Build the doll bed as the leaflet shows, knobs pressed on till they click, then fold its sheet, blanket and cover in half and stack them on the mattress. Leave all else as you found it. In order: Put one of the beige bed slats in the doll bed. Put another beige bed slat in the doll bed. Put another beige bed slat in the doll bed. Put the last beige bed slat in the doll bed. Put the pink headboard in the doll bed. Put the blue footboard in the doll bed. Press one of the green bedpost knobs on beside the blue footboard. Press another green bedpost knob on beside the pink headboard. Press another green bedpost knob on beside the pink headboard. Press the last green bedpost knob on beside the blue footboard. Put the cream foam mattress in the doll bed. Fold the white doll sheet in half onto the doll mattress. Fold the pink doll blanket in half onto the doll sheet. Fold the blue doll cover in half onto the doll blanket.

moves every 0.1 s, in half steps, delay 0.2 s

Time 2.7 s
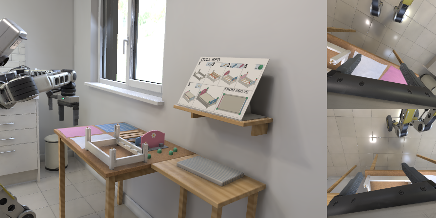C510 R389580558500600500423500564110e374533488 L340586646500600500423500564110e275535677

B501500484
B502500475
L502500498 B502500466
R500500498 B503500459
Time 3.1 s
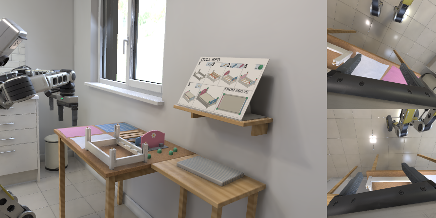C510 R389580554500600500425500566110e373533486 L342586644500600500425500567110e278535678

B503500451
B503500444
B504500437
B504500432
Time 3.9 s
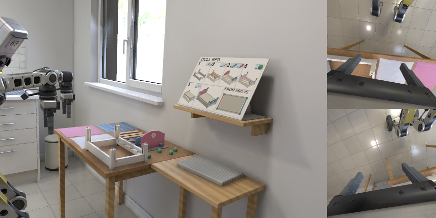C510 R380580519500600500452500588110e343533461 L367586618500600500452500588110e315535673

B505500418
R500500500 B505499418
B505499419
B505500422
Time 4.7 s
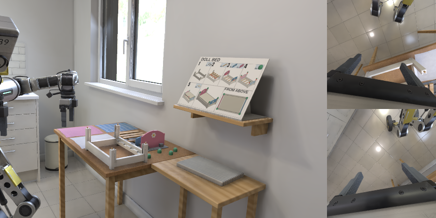C510 R346580476500600500501500600110e282533444 L383586570500600500501500600110e367535640

B503500446
B503500453
B502500461
R502500500 B502500469
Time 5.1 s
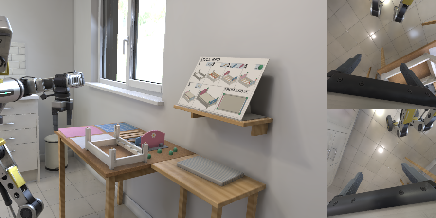C510 R332580468500600500516500599110e266533445 L383586555500600500516500599110e376535628

R502500502 L500500502 B502500478
L500500502 B501500486
B501500494
L500500502 B509500499
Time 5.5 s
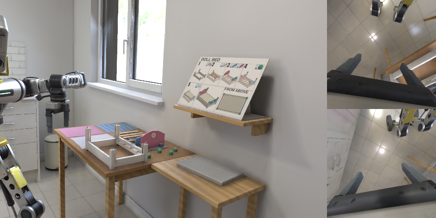C510 R325580464500600500524500597110e255533447 L382586546500600500524500597110e382535619

R502500500 B522500501
B537500501
B549500501
B556500501
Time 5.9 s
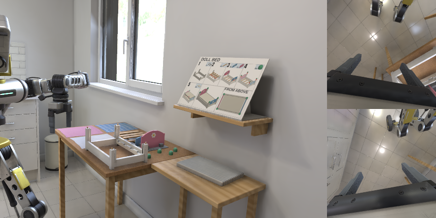C510 R330580462500600500525500597110e258533446 L388586545500600500525500597110e387535617

B559500501
B557500501
B552500501
B542500501
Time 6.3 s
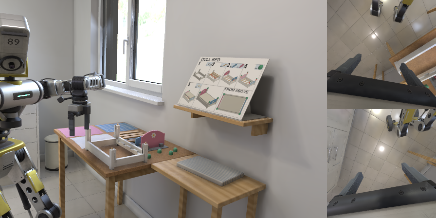C510 R354580456500600500524500597110e281533440 L412586539500600500525500597110e409535612

B530500500
B515500500
B504500503
B500500511
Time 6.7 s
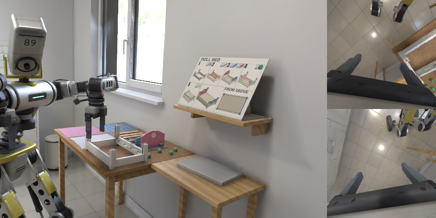C510 R371580452500600500524500597110e300533436 L428586535500600500524500597110e427535607

B502500521
B504500532
L502500502 B506500543
B508500552
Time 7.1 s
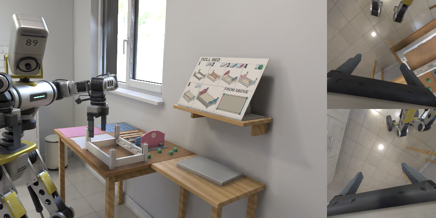C510 R376580454500600500520500598110e305533435 L429586539500600500520500598110e427535610

R502500502 B510500559
B510501566
B510501572
L500500502 B511501576
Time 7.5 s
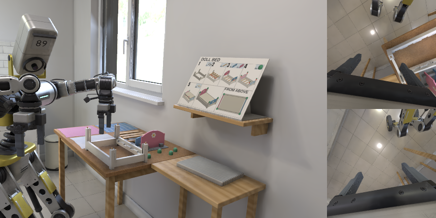C510 R396580462500600500504500600110e328533432 L435586555500600500504500600110e422535624

B512501578
R502500500 B512501579
B511501579
B510501577
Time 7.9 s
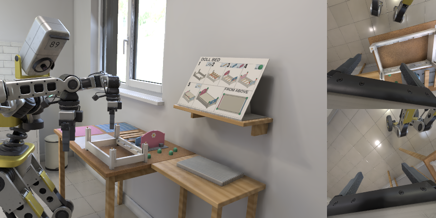C510 R422580480500600500481500598110e361534434 L438586579500600500481500598110e409535642

B510500574
B510500569
B509501563
B508501555
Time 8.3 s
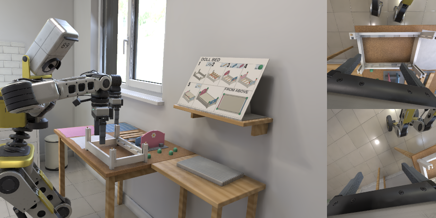C510 R444580505500600500456500590110e402534447 L435586605500600500457500590110e389535661

B507500547
L500500498 B505500537
R500500498 B504500527
R498500498 B502500517
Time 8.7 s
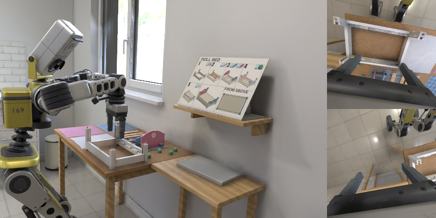C510 R453580520500600500445500583110e417534456 L430586618500600500445500583110e378535667

R498500498 L500500498
hold
hold
hold
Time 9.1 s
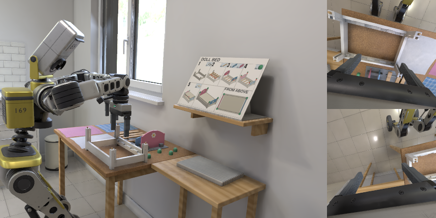C510 R455580525500600500441500581110e423533461 L428586622500600500441500581110e373535669

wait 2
B502500500
B503500500
B505500501
B506500501
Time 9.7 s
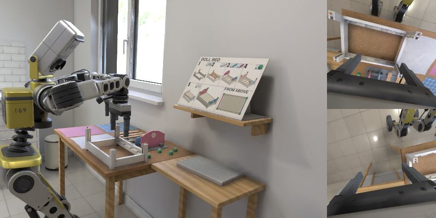C510 R455580525500600500441500581110e423533461 L429586622500600500442500581110e374535669

B508500501
B508500500
B509500501
B510500501
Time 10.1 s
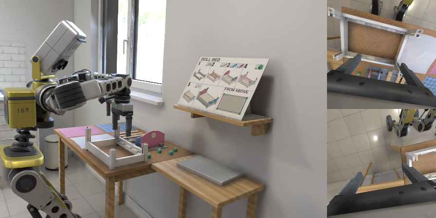C510 R457580527500600500441500581110e425533462 L431586624500600500441500581110e376535671

B510500501
B510500501
B510500501
B510500501
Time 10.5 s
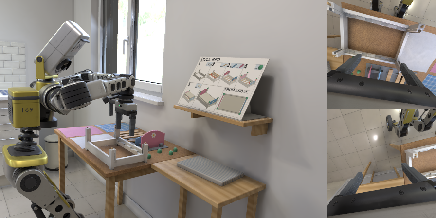C510 R461580529500600500441500581110e429533465 L434586626500600500441500581110e379535673

B509500501
B508500501
B507500500
B506500500
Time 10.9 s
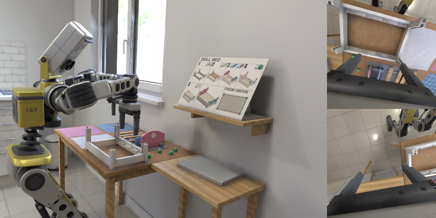C510 R464580532500600500441500580110e433533468 L437586629500600500441500581110e382535676

B504500500
B502500501
hold
hold
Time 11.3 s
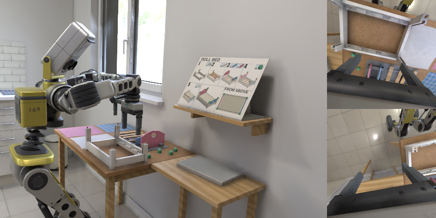C510 R466580534500600500441500580110e435533469 L439586631500600500441500581110e384535677

hold
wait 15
L504502508
L508504516502500498491
L515508532502500496500
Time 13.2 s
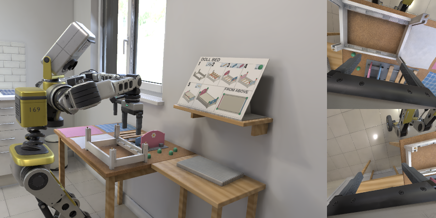C510 R466580534500600500440500580110e435533470 L439586631500600500441500581110e384535677

L523512549502500496488
L530516567504500494500
L536518579506500492489
L540520587506500492500
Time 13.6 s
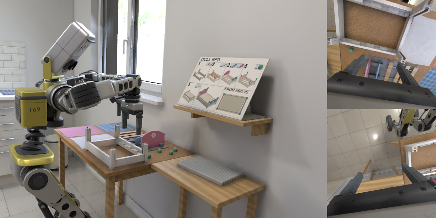C510 R466580534500600500440500580110e435533470 L443588639503600502441500581090e382536679

L542524591506500492489
L542530591506500492500
L542536587506498490490
L540548579506498492500
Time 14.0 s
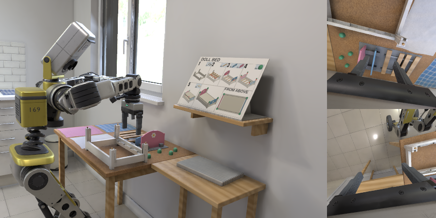C510 R466580534500600500440500580110e435533470 L452593658508599506441500581068e380539681

L538560571504500494494
L535568559504500496500
L531572549502500496496
L525570535
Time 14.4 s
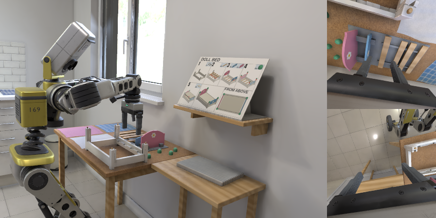C510 R466580534500600500440500580110e435533470 L460604675513599509440500580052e382545681

L519564524
L516550516
L512538514502500500497
L510526510
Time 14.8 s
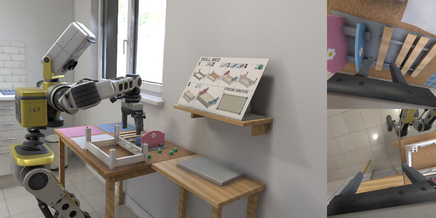C510 R466580534500600500440500580110e435533470 L465618683514599510440500580048e386554678

L506516504
hold
L500502500
hold
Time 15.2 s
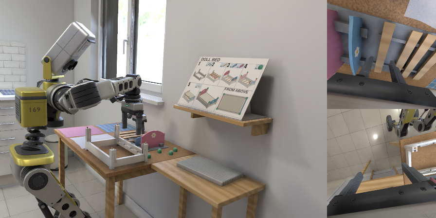C510 R466580534500600500440500580110e435533470 L467623684513599510440500580045e388557675

hold
L500508500
L500518500
L500532500
L500542500500498500500
L498544500
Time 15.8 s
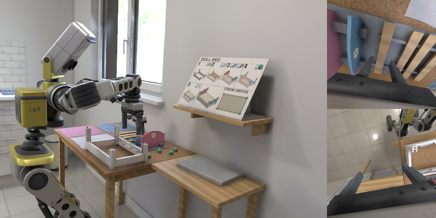C510 R466580534500600500440500580110e435533470 L467625684514599510440500580045e388558675

L500538500
L500528500
L500518500
hold
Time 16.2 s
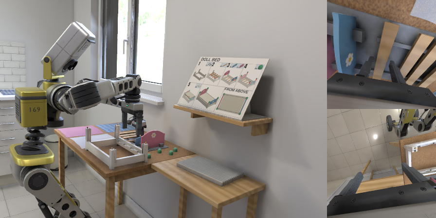C510 R466580534500600500440500580110e435533470 L467635684513599510440500580045e389564672

L500502500
L500500500500498500475
hold
L500500500500500500500
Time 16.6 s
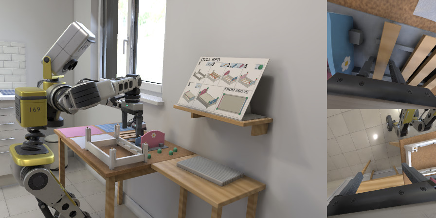C510 R466580534500600500440500580110e435533470 L467636685513599511440500580045e390564672

hold
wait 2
L500492500
L500482500
L500464500
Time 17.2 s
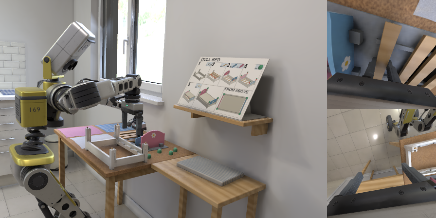C510 R466580534500600500440500580110e435533470 L467636684513599511439500579029e390564672

L500448500
L500428500
L500414500
L500404500
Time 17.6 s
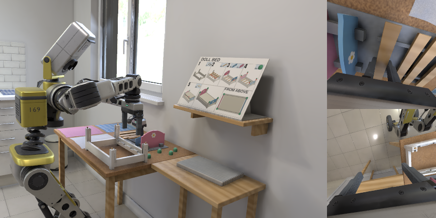C510 R466580534500600500440500580110e435533470 L467629684514598511439500579029e389560674

L498402494
L497408476
L493420456
L490444432
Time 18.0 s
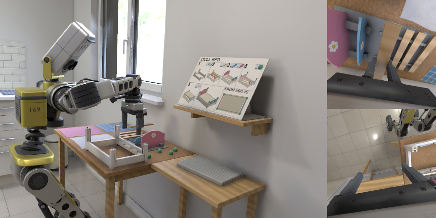C510 R466580534500600500440500580110e435533470 L466609684514598511439500579029e387550677

L486470412
L484490404
L484498402e508486490
L484500400498502500500
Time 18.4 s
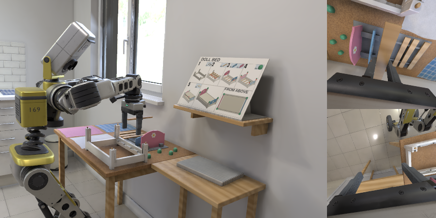C510 R466580534500600500440500580110e435533470 L464597670514598511439500579029e386543677

L484500400
L484500400
L484500402
L484500402
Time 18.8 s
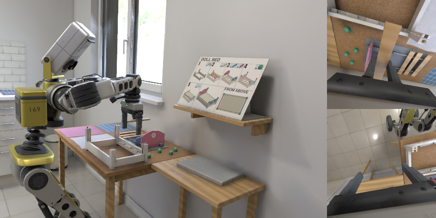C510 R466580534500600500440500580110e435533470 L461596648514598510440500580029e388541674

L484500402
L484500400500502500500
L484500400
L484502402
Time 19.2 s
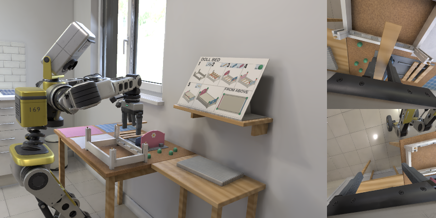C510 R466580534500600500440500580110e435533470 L457596627514598510440500580029e394540667

L484506404
L486520412
L490538422
L495558440
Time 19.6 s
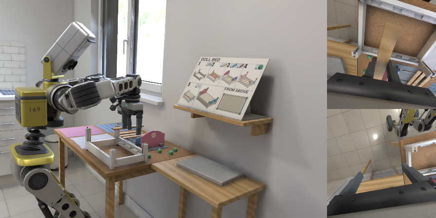C510 R466580534500600500440500580110e435533470 L454597605514598511440500580029e401539656

L499568458
L501570476
L502564488
L502554494
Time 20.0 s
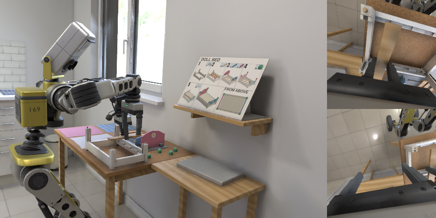C510 R466580534500600500440500580110e435533470 L453608592514598511440500580029e406545646

L502542496
L502528498
L502516500
hold
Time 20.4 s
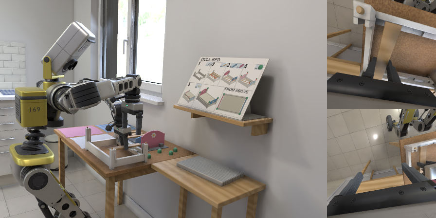C510 R466580534500600500440500580110e435533470 L453620590514598510440500580029e407551644

L500502500
hold
hold
L500506500
L500512500
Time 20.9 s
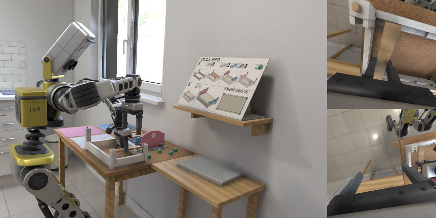C510 R466580534500600500440500580110e435533470 L453623590514598510440500580029e407552643

L500518500
L500522500
L500524500
L500524500
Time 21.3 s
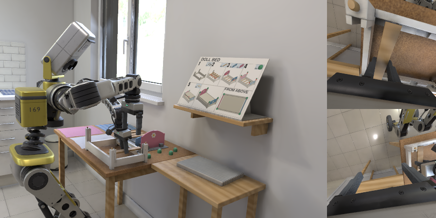C510 R466580534500600500440500580110e435533470 L453625590514598510440500580029e407554643

L500520500
L500512500
L500506500
hold
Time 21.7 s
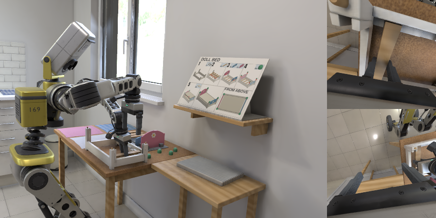C510 R466580534500600500440500580110e435533470 L453630590514598510440500580029e407556642

hold
hold
L500500500500500500511
hold
hold
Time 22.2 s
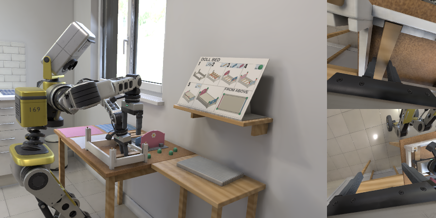C510 R466580534500600500440500580110e435533470 L453631590514598510440500580029e407557642

hold
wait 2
L500492500
L500480500
L500464500
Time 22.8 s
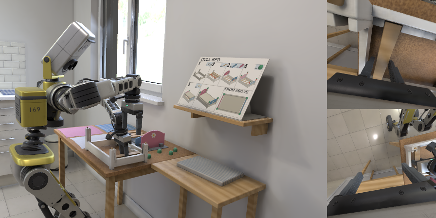C510 R466580534500600500440500580110e435533470 L453631590514598510440500580040e407557642

L500448500
L500428500
L500412504
L500406514
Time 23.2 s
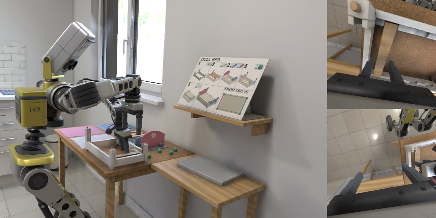C510 R466580534500600500440500580110e435533470 L453621590514598510440500580040e407553643

L499410528
L501426554
L500446576
L500470592
